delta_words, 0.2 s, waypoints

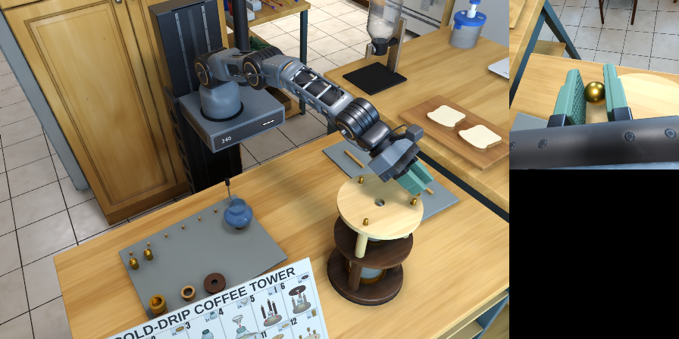R 306 629 595, 65 50 -57, -66 0 -75, 22. Base. Camera 1837, -5 69 72, 100 7 0

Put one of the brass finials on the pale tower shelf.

R right 0 close 22 B500500500
